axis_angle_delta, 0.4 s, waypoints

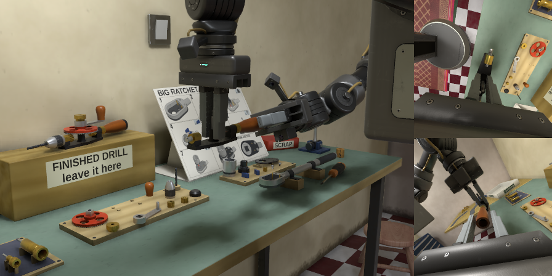R 423 -24 896, -1 100 0, 94 1 -35, 35. L 421 93 901, 1 0 -100, 100 2 1, 13. Camera -28 627 1033, 64 -74 -20, -76 -65 0

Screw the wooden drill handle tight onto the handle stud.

right position: -0.1 0.0 0.0; rotation: 0.00 -1.00 0.00 55.1
left position: 0.0 0.0 0.1; gripper: 0.6
